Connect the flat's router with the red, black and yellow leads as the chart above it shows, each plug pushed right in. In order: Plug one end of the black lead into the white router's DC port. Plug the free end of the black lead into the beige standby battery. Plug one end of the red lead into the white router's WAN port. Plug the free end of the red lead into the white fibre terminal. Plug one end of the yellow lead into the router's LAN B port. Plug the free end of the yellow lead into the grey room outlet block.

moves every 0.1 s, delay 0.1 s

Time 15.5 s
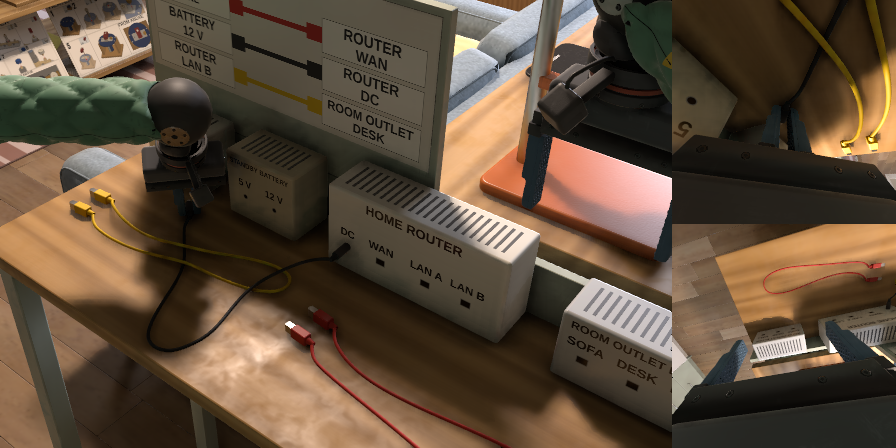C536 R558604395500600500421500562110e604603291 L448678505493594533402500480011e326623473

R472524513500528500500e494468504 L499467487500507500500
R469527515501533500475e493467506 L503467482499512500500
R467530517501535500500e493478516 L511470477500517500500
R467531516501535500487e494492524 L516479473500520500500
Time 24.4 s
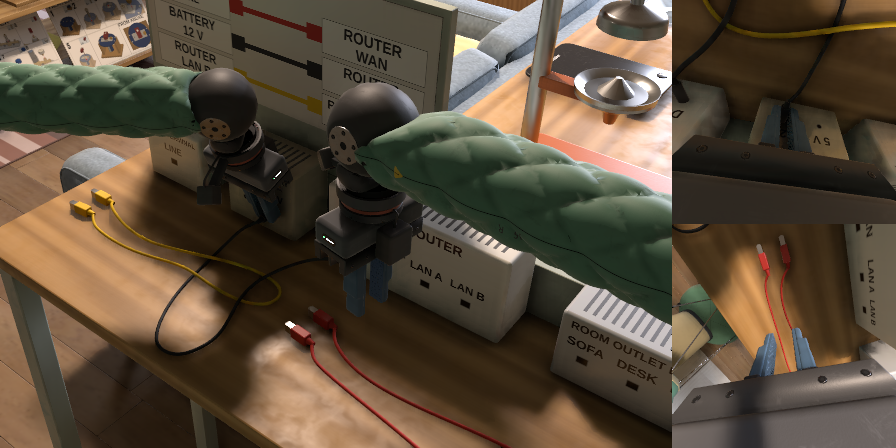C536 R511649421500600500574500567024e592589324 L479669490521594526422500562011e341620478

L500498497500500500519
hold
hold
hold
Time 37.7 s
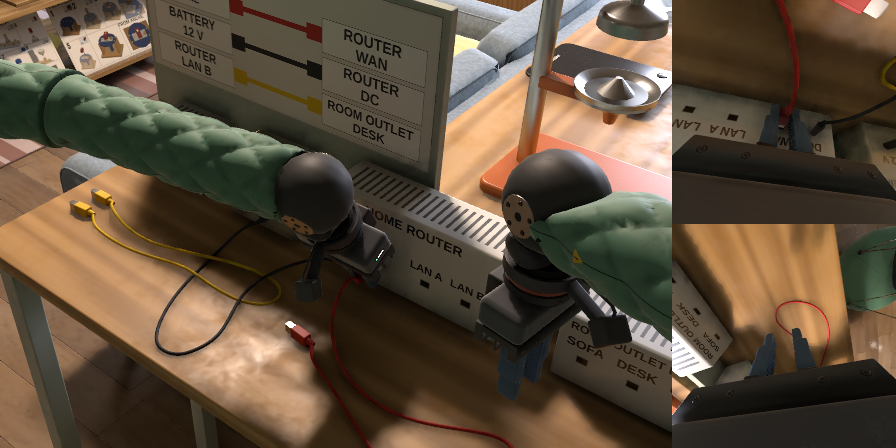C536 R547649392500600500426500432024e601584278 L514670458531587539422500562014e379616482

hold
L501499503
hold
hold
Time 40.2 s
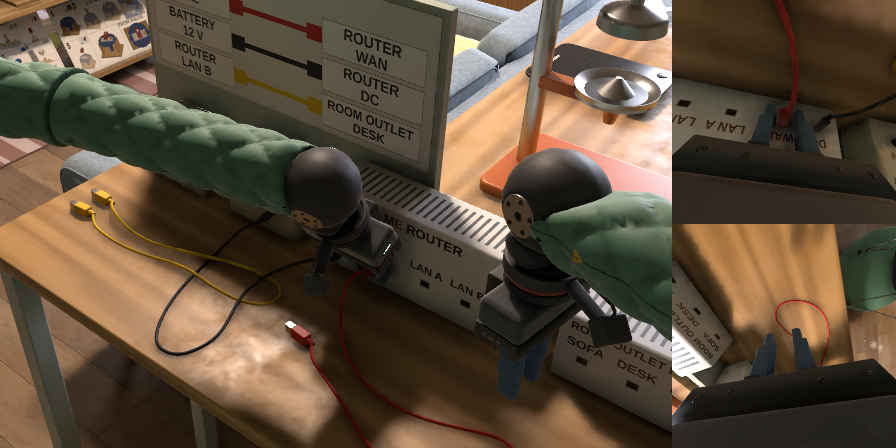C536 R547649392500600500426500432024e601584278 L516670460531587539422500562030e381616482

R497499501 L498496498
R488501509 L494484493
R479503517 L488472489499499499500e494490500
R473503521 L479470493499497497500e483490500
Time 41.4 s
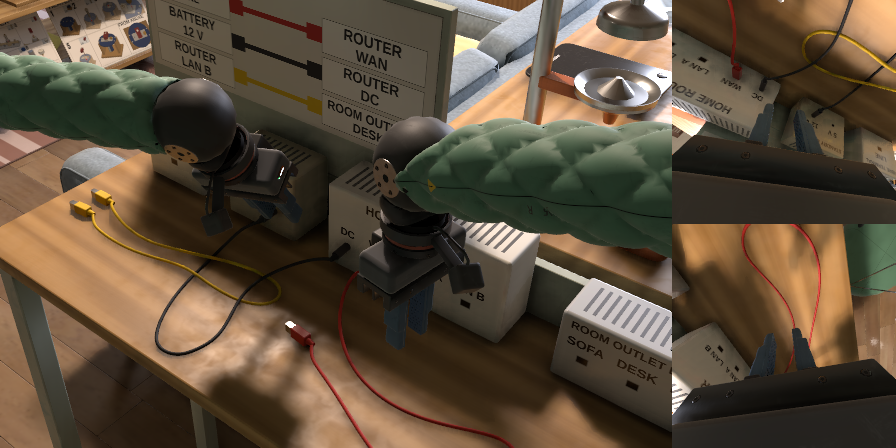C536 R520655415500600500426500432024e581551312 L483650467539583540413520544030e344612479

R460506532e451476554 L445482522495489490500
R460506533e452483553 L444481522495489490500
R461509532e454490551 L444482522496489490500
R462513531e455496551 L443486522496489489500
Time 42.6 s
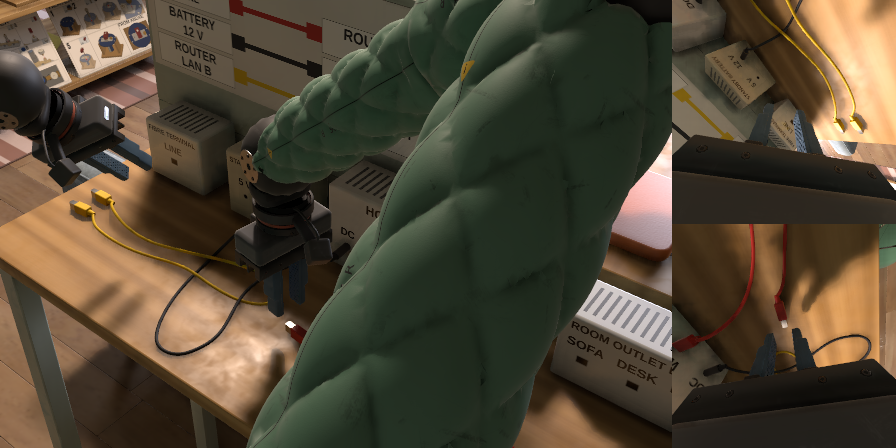C536 R488670443500600500426500432024e538537355 L436648486550575543414550513030e284618448

hold
hold
L501498499
hold
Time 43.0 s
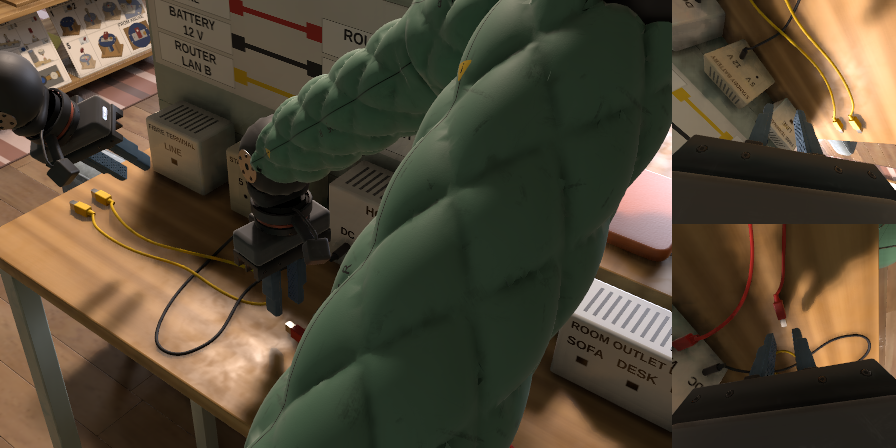C536 R487670443500600500426500432024e538537356 L436648486550575543414550513030e284618447

hold
R501498498 L501498498
R502498497 L502498498
R502498497 L502498498
L501498498
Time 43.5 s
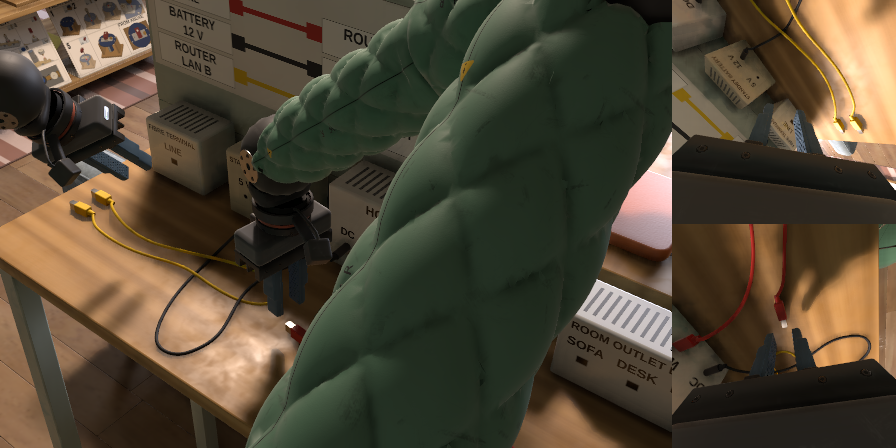C536 R488670442500600500426500432024e538536355 L436647486550575543414550513030e285618448

hold
hold
R500506498
R500513497e494508512
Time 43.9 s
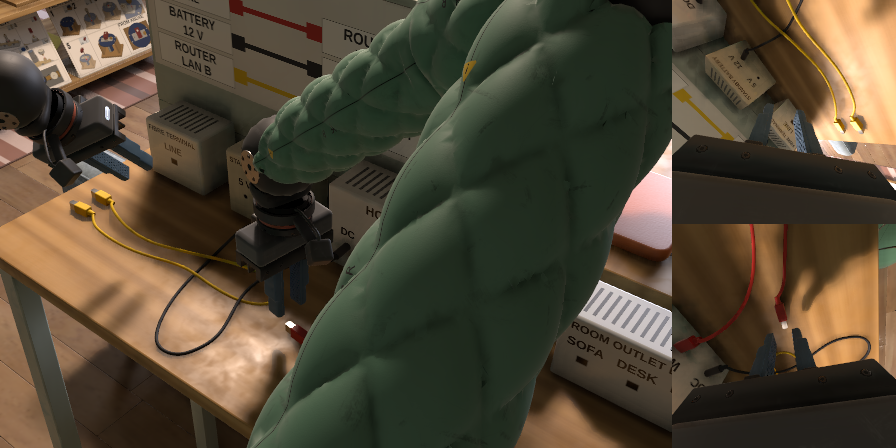C536 R488670442500600500426500432024e538536355 L436647486550575543414550513030e285618448

R500517497e491508514
R500515498e492508514
R500511498
R500507498
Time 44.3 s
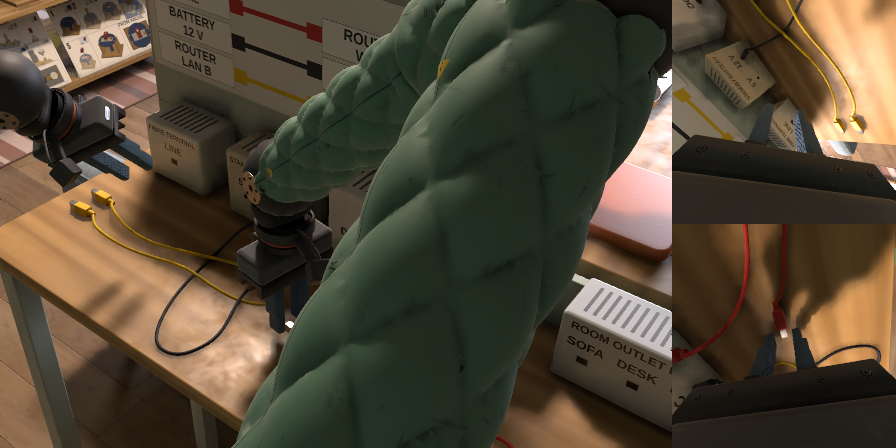C536 R488677442500600500426500433024e535537358 L436647486550575543414550513030e285618448

R500503498
hold
R500499499
R500499499500500500476
hold
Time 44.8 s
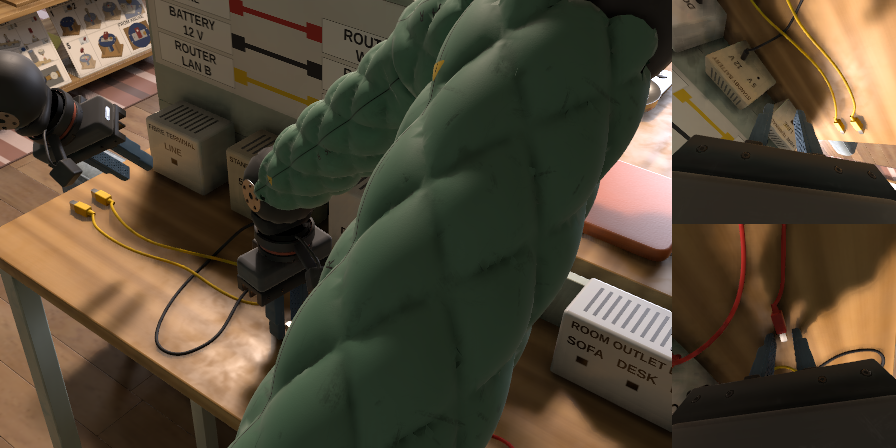C536 R488679442500600500426500432024e535538359 L436647486550575543414550513030e285618448

hold
hold
hold
hold
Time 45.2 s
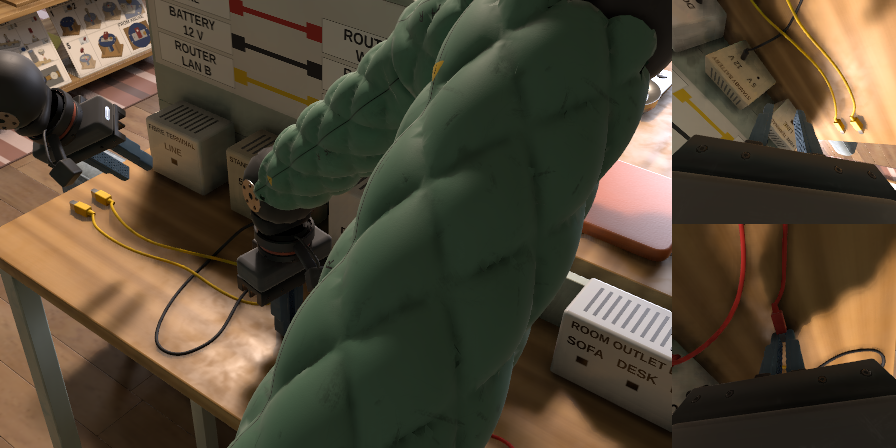C536 R488679442500600500426500432007e535538359 L436647486550575543414550513030e285618448

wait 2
R497481501499503503500 L500499498
R491465507498506507500 L500499497
R476463521496512515500 L500499495
R461472534493518524500 L499500495
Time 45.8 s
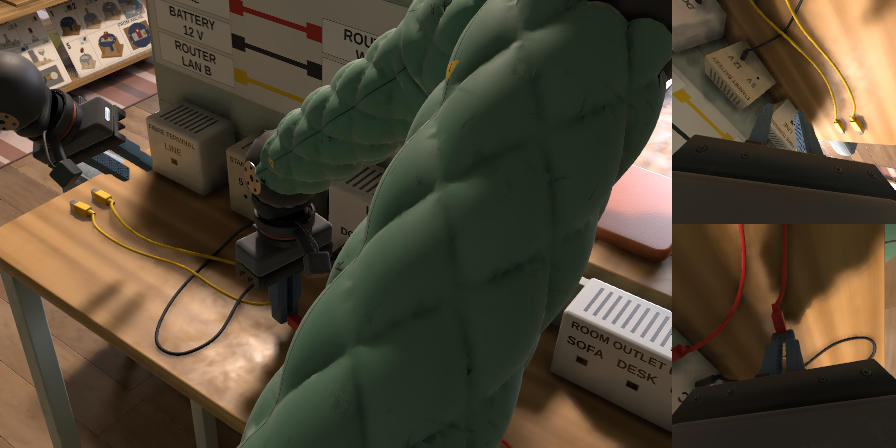C536 R486672443496600499424496436007e537537357 L436648486550575543414550513030e285618448

R452482544491521529500e516550529 L499502496
R451486548491522530500e503546533 L499502496
R449486548492522529500e495542533 L499500495
R448485548492523529500e493543533 L499499493
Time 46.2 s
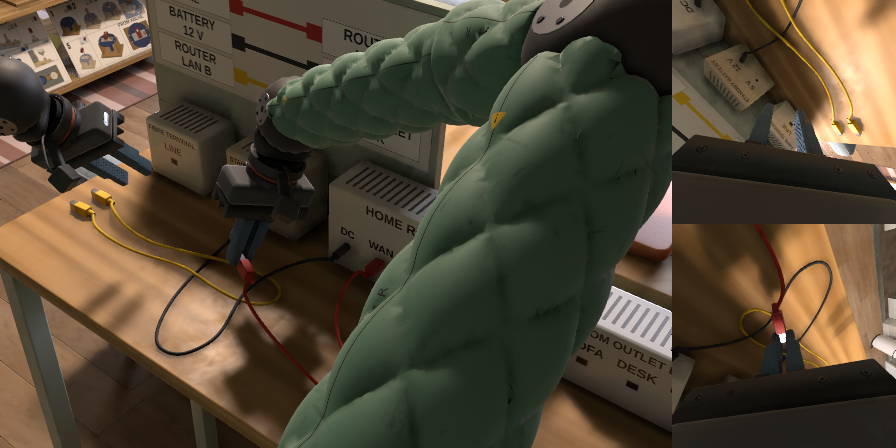C536 R469663460460591494417461461007e543552364 L436649485550575543414550513030e284618447

R450484548492523530500e491542532 L500499493
R453485547492522529500e490542530 L500500494
R460487541494520525500e491540526 L500500496
R468490533495516520500e492535521 L500500497
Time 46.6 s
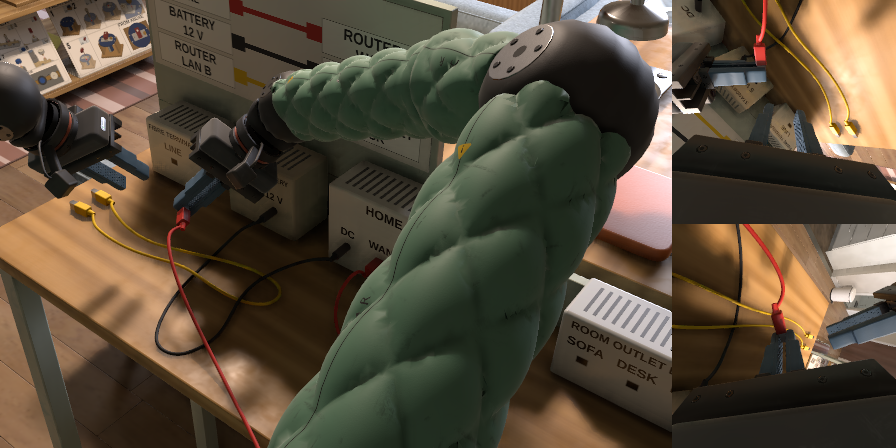C536 R449657480426567502433426492007e540566375 L436649482550575543414550513030e284618447

R480492522497511514500e494527516 L500498497
R488495512498506508500e494519512 L500498497
R494497504499503504500e493511508
Re492506507
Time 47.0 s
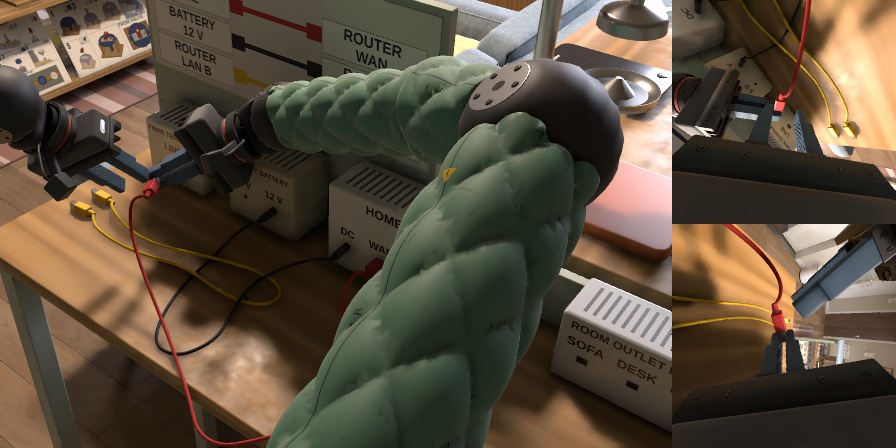C536 R439655491415551512449414507007e538574380 L436650482550575543414550513030e283618447

hold
R500498499
hold
hold
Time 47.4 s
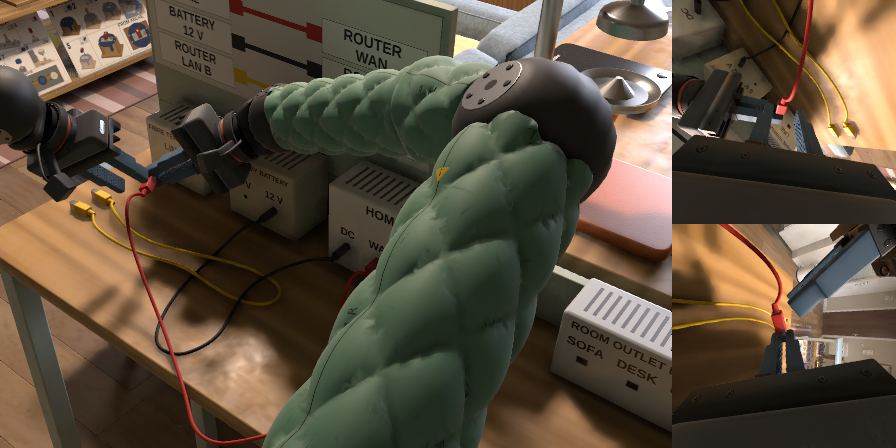C536 R438655491414550512451413507007e537573381 L435650482550575543414550513030e283618447

L503501500500500498500
L507505502500500497500
L509508504
L509509504500501499500
L507507503
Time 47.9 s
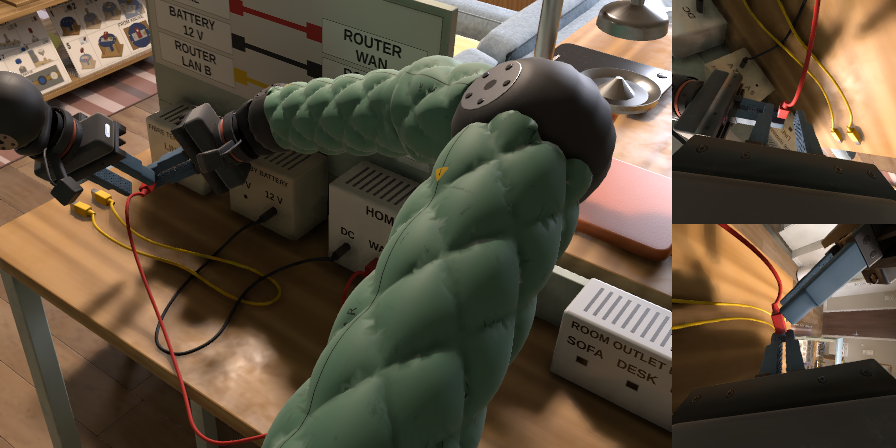C536 R438655491414550512450413507007e537573381 L438652483552574543415552513030e285619448

L504504502
L502501500
hold
hold
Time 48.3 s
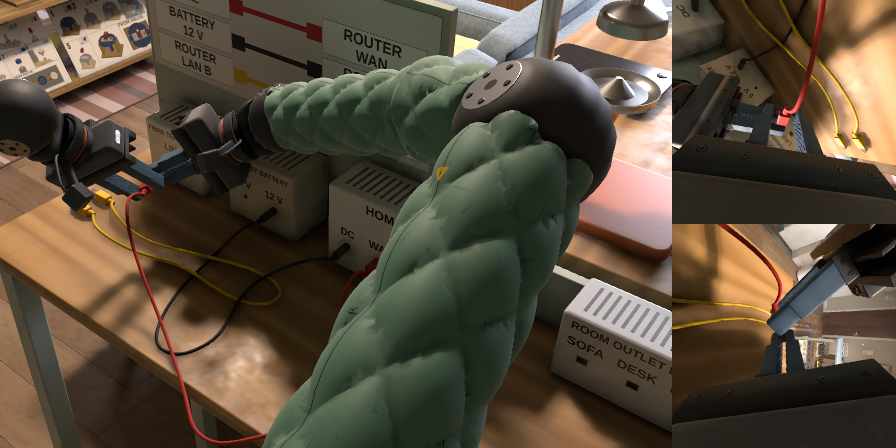C536 R438655491414550512450413507007e537573381 L440655485553574543416552513030e286619449

L500498499500499500470
hold
L501498498500500500500
hold
hold
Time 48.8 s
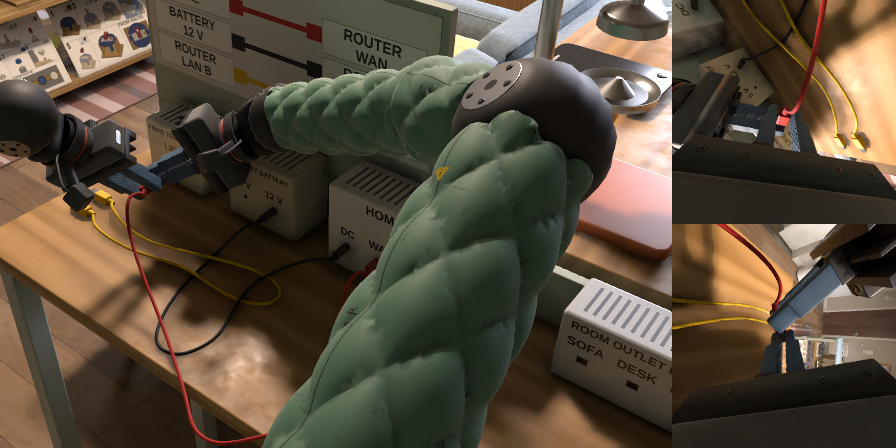C536 R438655491414550512450413507007e537573381 L440655485552574543416552513015e286619449

hold
hold
hold
R500499499500500500517
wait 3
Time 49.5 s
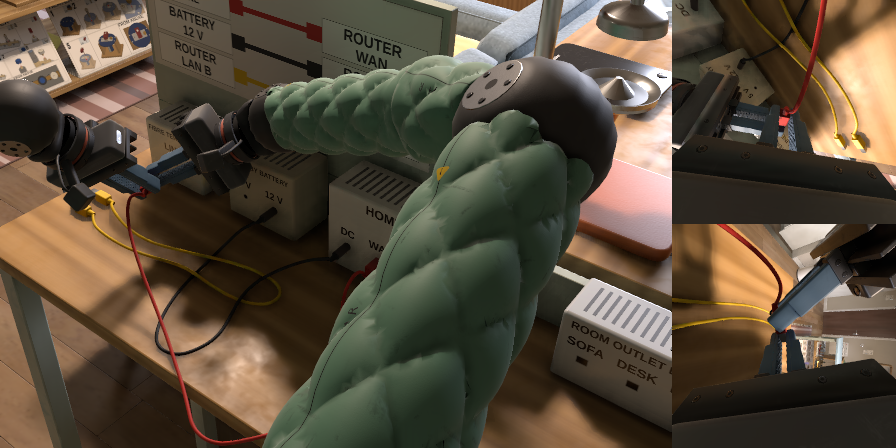C536 R438655491414550512450414507019e537573380 L440655485552574543416552513014e286619449

hold
hold
R507494497501501500500 L499500502501502502500
R520487494 L498504508502505505500
R532480485503504498500 L497507513504508508500
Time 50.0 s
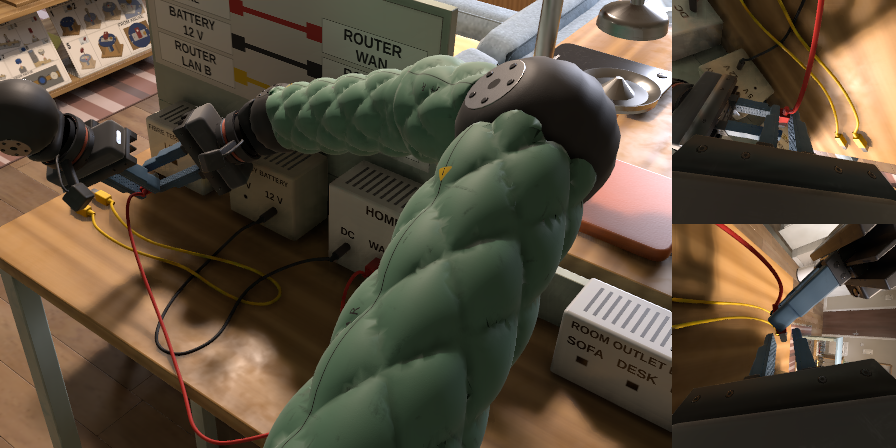C536 R440654491415550513450413507024e538573380 L440655486552574542415551515014e286619449

R536479472505507496500e517464470 L496509517505510510500
R536480462506510494503e518455461 L495510519505511512500
R533481457507511493500e521459457 L493510520505512512500
R533483456508511493504e522465454 L494511521505512512500
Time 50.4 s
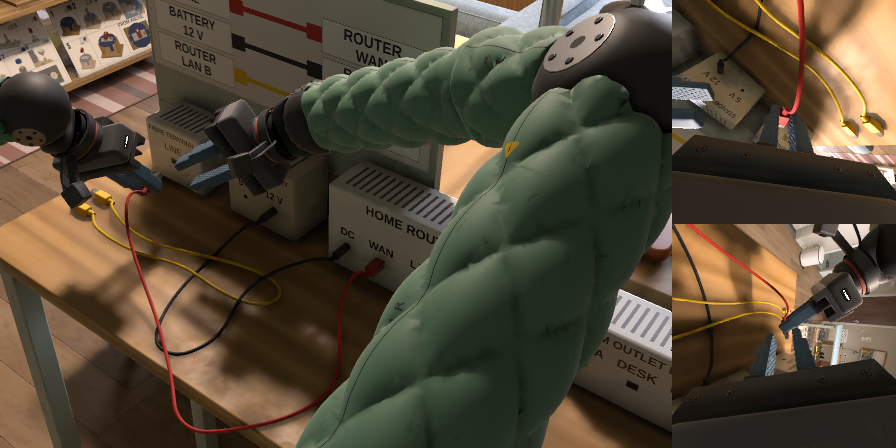C536 R455646479420554526446416507025e547558366 L438660493547579540412536531014e288620450

R534483455508512493500e518464452 L494512522505512513500
R533484455507512493500e515466452 L495512522506511513500
R533485454507512493500e517472451 L494511522506511512500
R531492457507511493500e519484456 L494510520505511512500
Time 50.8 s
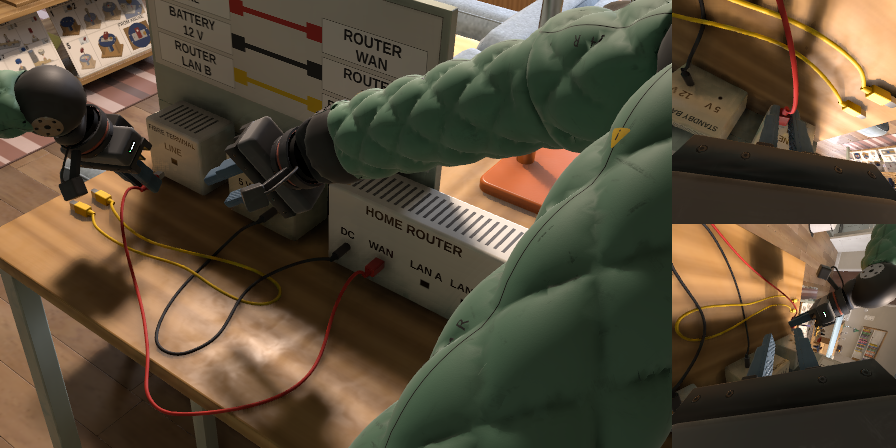C536 R468640461432557546439421508028e556543344 L436666503539584539414518548014e291620453

R527504464506509494503e521499468 L495508517504510510500
R522512473504506496500 L497507514504508508500
R515515482502504498500 L498505511503506506500
R508513490501502499500 L499502506502504504500
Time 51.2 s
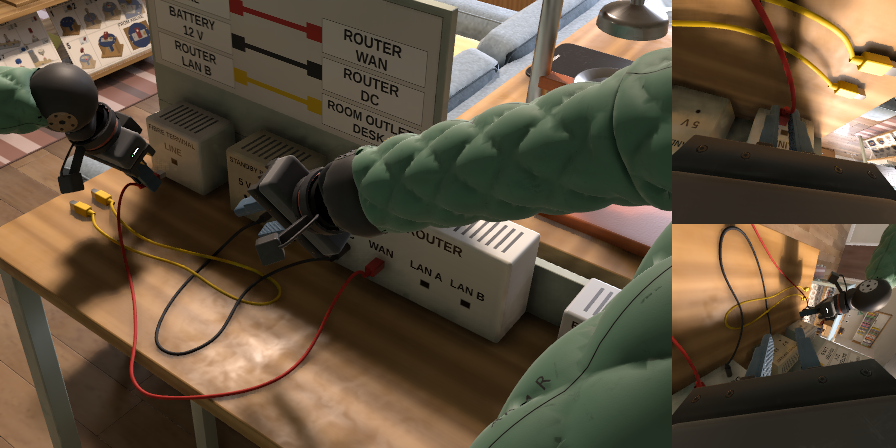C536 R479642448442558558435425510031e566540327 L434669510533586539420504560014e293620455

R503508494501501499500 L498500503501502503500
R501504496 L498499501
hold
hold
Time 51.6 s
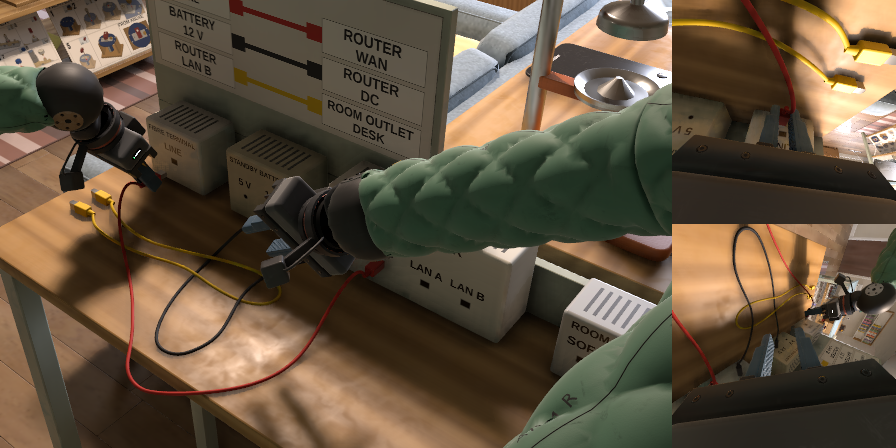C536 R480646446444558559434426510031e570544325 L433670512531587539422500562014e295620456

hold
hold
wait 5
L502497508
L504497517
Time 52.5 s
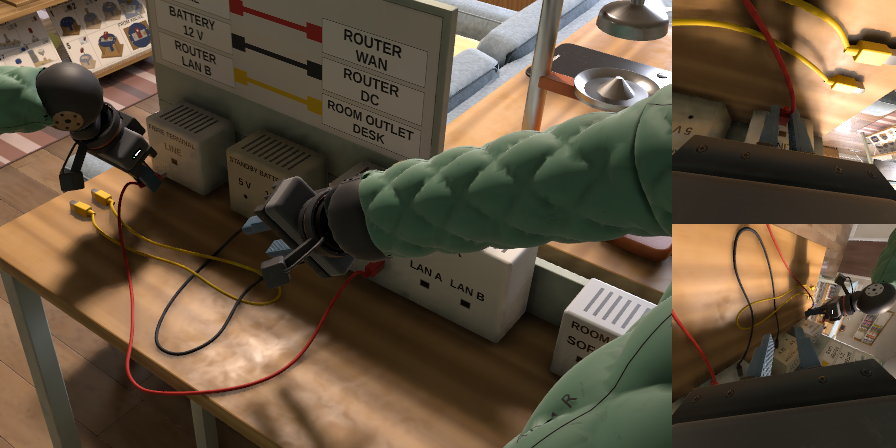C536 R480646446444558559434426510031e570544325 L433670512531587539422500562014e295620456

L506497517
L507498512
L507497508
L506497506
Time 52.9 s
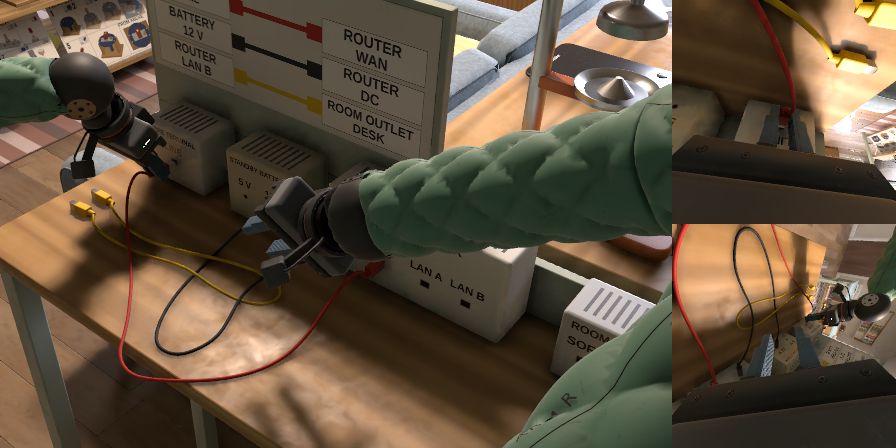C536 R480646446444558559434426510031e570544325 L436670519531587539422500562014e298620458

L503498503
L501498502501500500500
hold
hold
L503498502
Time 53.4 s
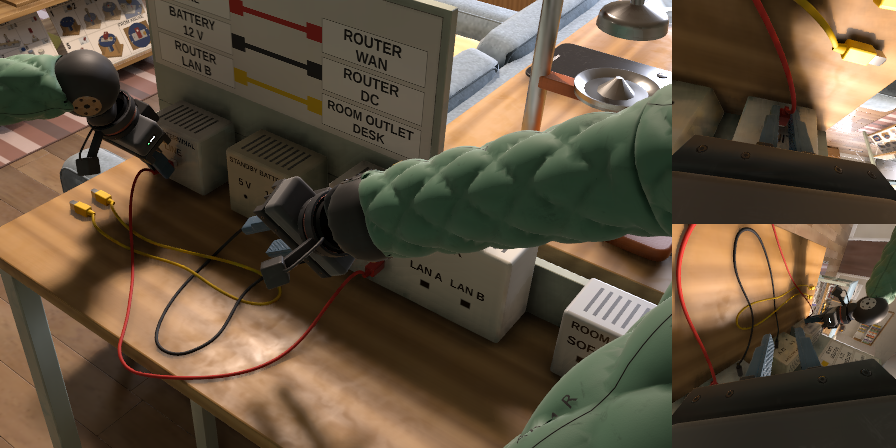C536 R480646446444558559434426510031e570544325 L437670520531587539422500562014e300621459

L505498505
L506498507
L506498507
R501499499 L504498505
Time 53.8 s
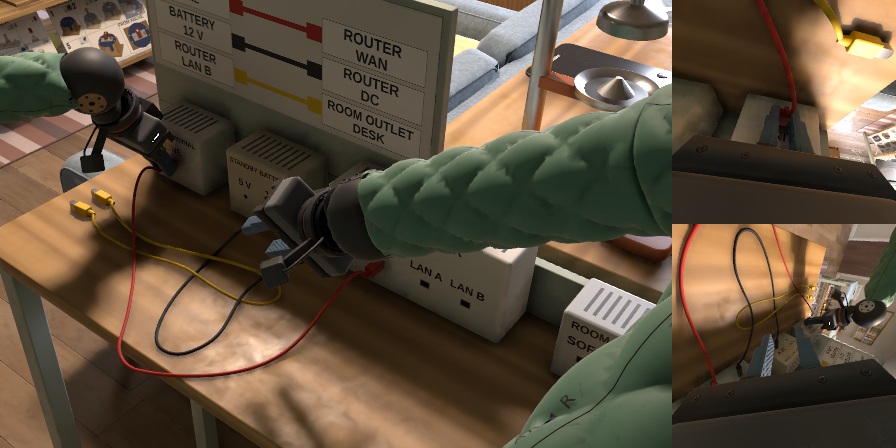C536 R480646446444558559434426510031e570544325 L438670521530587538422500562014e301621460

hold
hold
L501498501
L499498498
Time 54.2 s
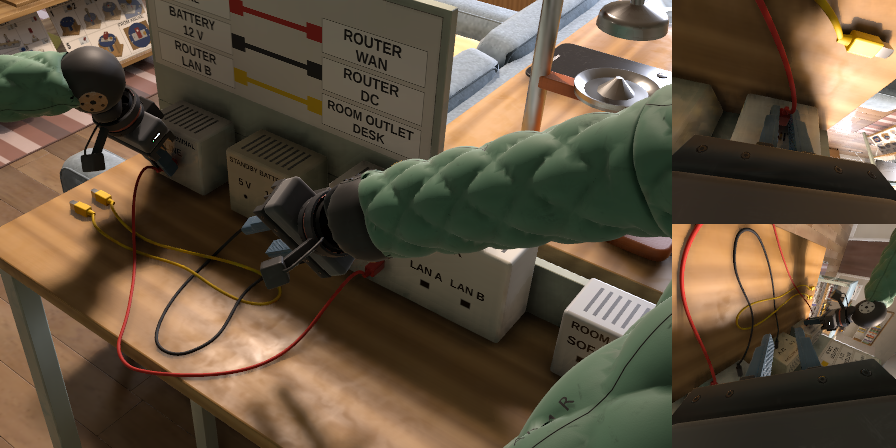C536 R480646446444558559434426510031e570544325 L438670521530587538422500562014e302621461

L498498497
hold
hold
L500498497500500500516
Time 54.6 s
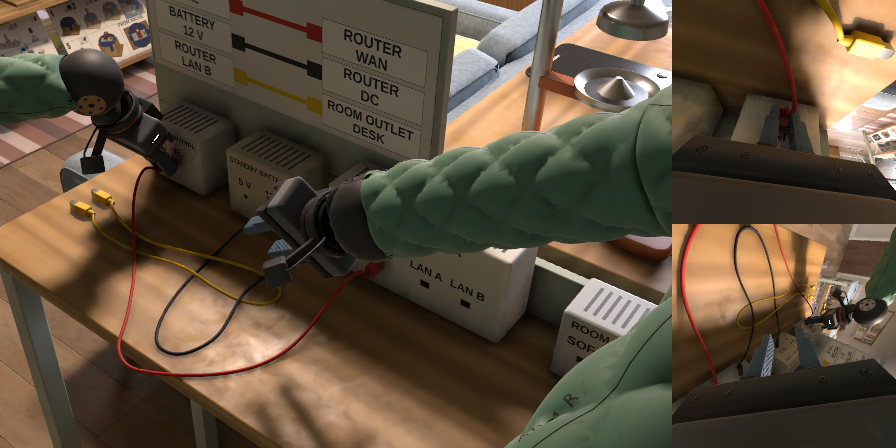C536 R481646446444558559434426510031e570544325 L438670521531587539422500562014e301621460

hold
hold
hold
L499496498
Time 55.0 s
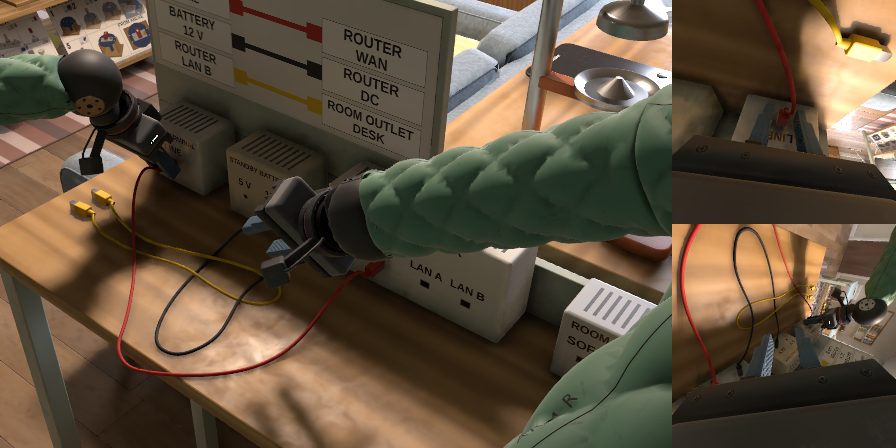C536 R480646446444558559434426510031e570544325 L437670521531587539422500562030e300621460

L494484493498495500500e500495501
L488472488496488499500e499492498
L483471487493479499500e500491499
L480480490490472499497
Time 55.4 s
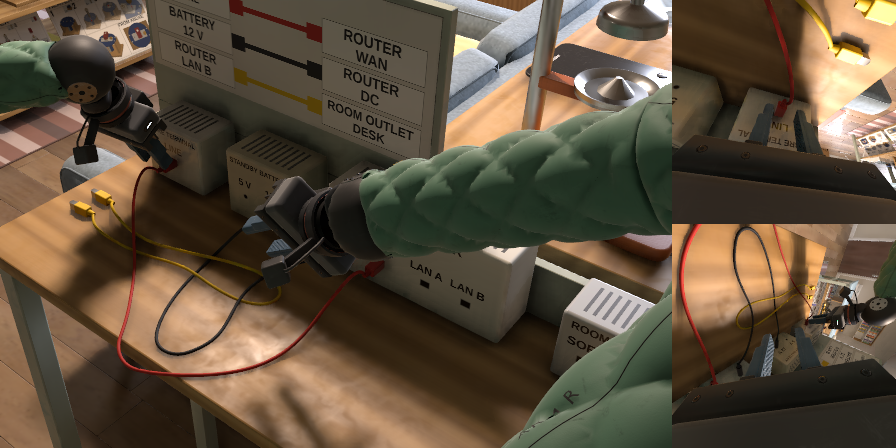C536 R480646446444558559434426510031e570544325 L434663518527588539415503552030e299619459

L480489496489469498500
L480494498488468498500
L481498499489469499500
L483500499489470499500
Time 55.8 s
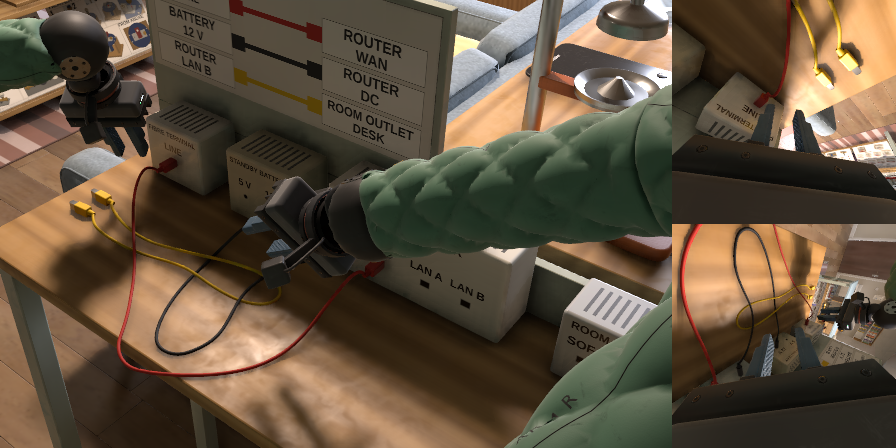C536 R480646446444558559434426510031e570544325 L426659517513593533401511510027e299617459

L483502499489469498500
L482502499489469498500
L482504499489468498497e504499502
L483506499489469499500
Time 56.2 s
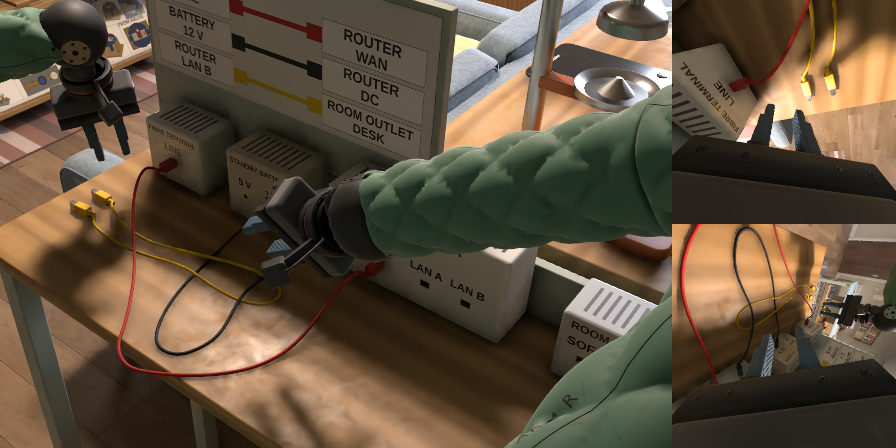C536 R480646446444558559434426510031e570544325 L418661517504598522407511465027e299618459

L483508498489469499500
L483511497489470498500
L485513497491475498500
L487514497493479499500
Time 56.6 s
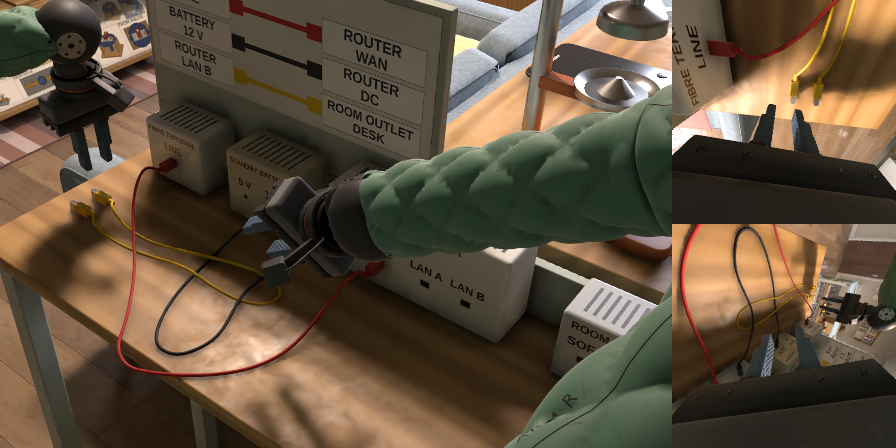C536 R480646446444558559434426510031e570544325 L411666517500600506432504427024e298618458

L491510497496486500500
L495506498497492500500
L498502498
L500499498500499500500
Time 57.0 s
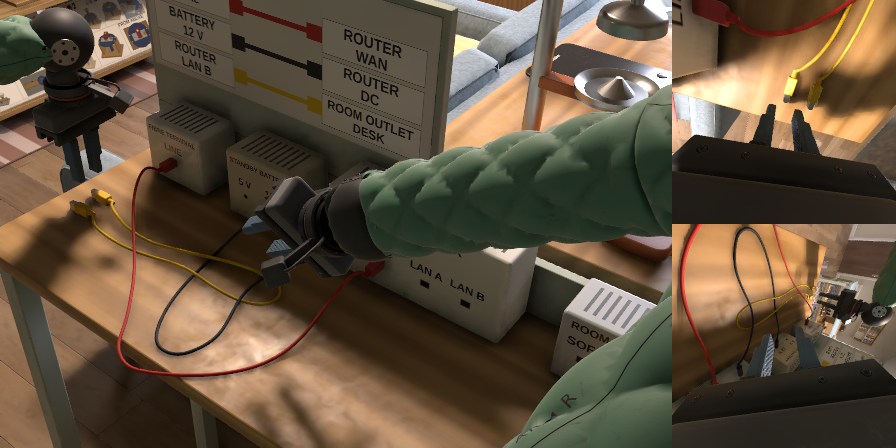C536 R480646446444558559434426510031e570544325 L408670516500600500446500416024e296619457

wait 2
L500498499
hold
L500500499
L502505498500503500500
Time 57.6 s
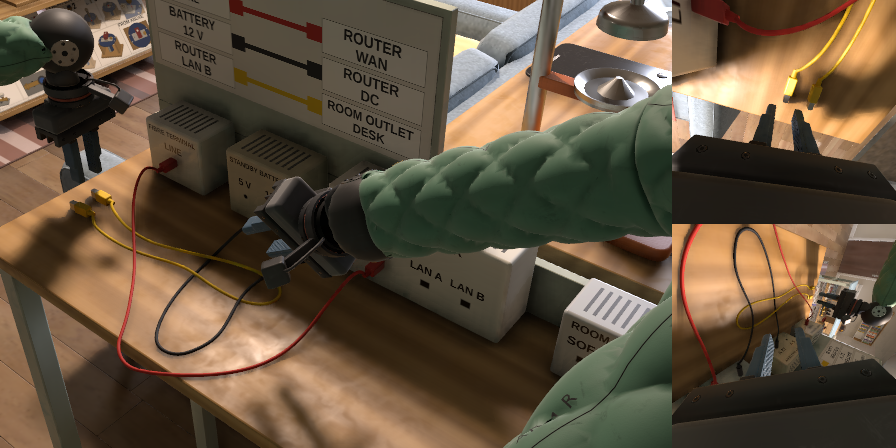C536 R480646446444558559434426510031e570544325 L408670516500600500446500416024e296619457

L503511497500506500500
L503514497500505500500
L502515497500503500500
L501512498
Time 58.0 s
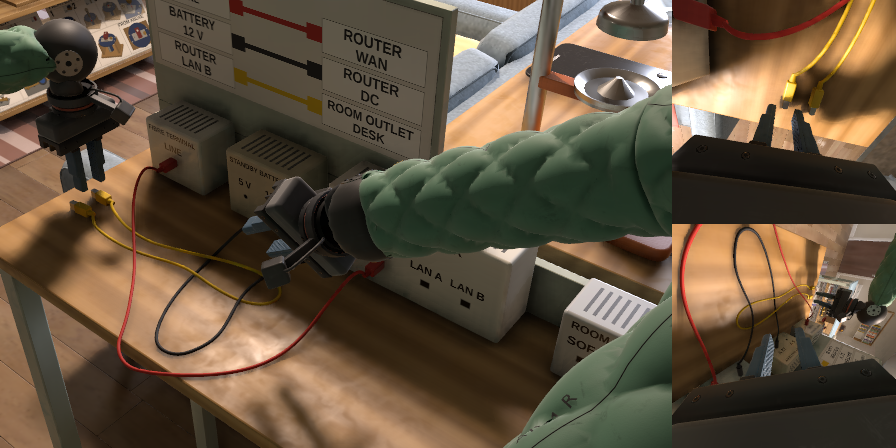C536 R480646446444558559434426510031e570544325 L409675516500600500441500419024e297620457

L500506499
L500502499
hold
hold
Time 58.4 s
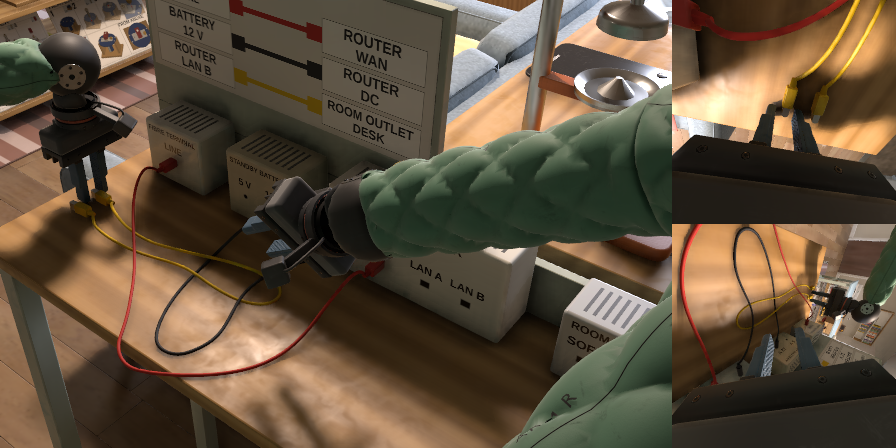C536 R480646446444558559434426510031e570544325 L409679516500600500440500420024e297621457

L500498499500500500476
hold
hold
hold
hold
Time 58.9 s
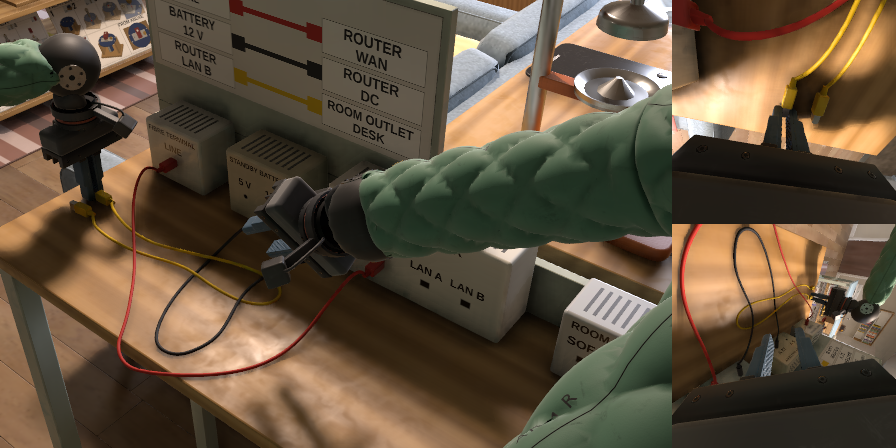C536 R480646446444558559434426510031e570544325 L409679516500600500440500420007e297621457

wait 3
R499499500 L500481498501501499500e502495503
R498500502 L501462498501502498500e502492502
R496501503 L501445499501503498500e503490502
R496501504 L504440496501505497500e505489503
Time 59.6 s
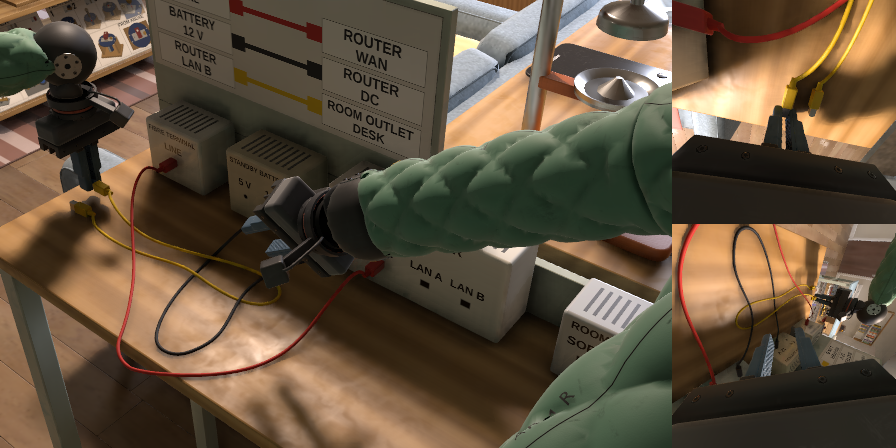C536 R480646447444558559434426510031e570544325 L409672515501600501439501421007e296619457

R495502505 L518447486503511493500
R495502506 L534462474505517488500
R496502505 L546482466506521485500
R496502505 L553496460506523484500
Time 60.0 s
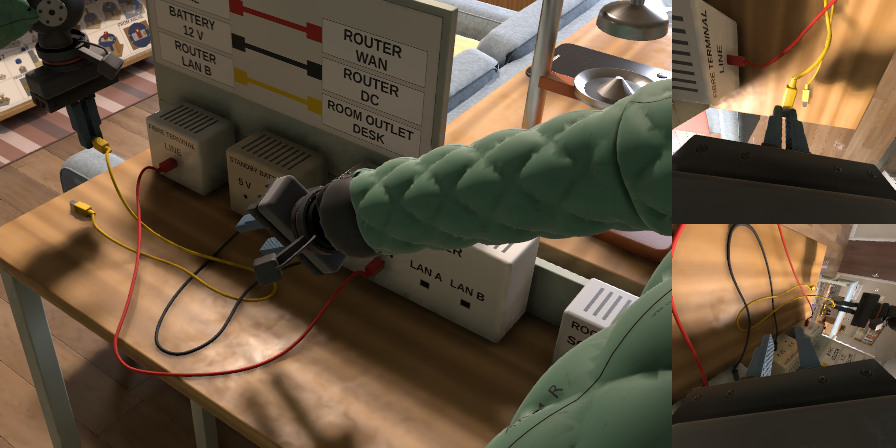C536 R478647449444558559434426510031e568545329 L416652510511599504429511431007e296616457

R496502505 L555504458507524483500
R495501505 L555505457507524483500e508505506
R495501505 L555505456507525482500e512505508
R496501505 L555504455506525482500e514506510
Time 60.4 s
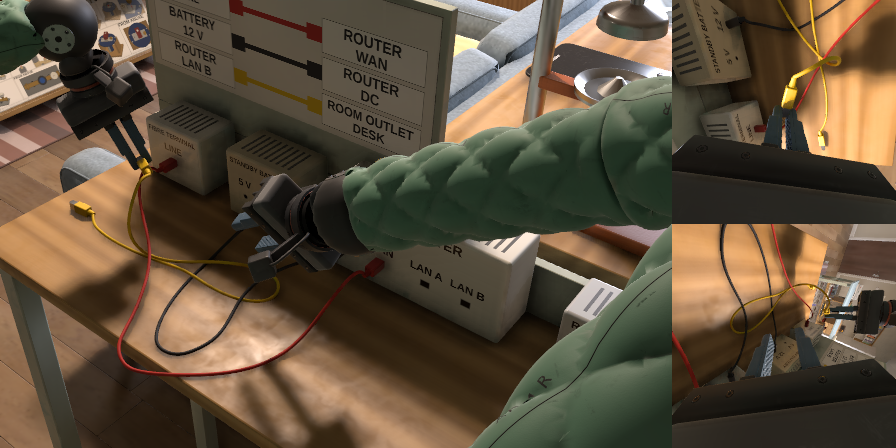C536 R476649452444558559434426510031e567546332 L438652494535593506415534460007e298617458

R496502505 L555505455507525482500e518508512
R496501505 L552504457507523483500
R496501504 L544503462505520486500
R496500503 L535502469504516489500
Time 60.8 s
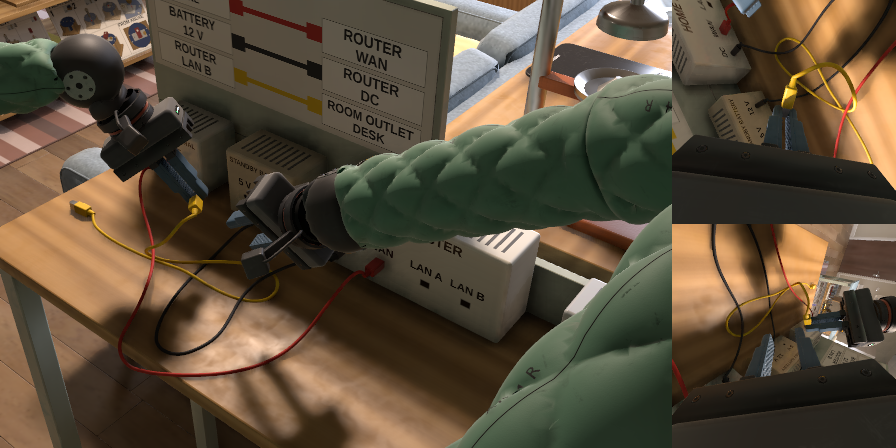C536 R474650454444558559434426510031e566548335 L460654476557582498418557494007e304620462

R498500501 L523501479503511492500
R499499500 L514501486502507495500
L506499494501503497500
L503499497
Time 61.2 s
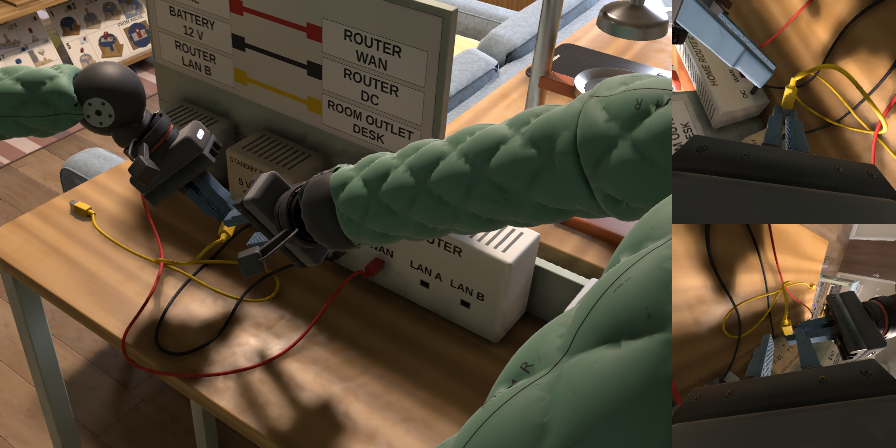C536 R473650456444558559434426510031e566548337 L471655467566575491426566510007e309623465

hold
R500499499
hold
hold
R496501502500500499500
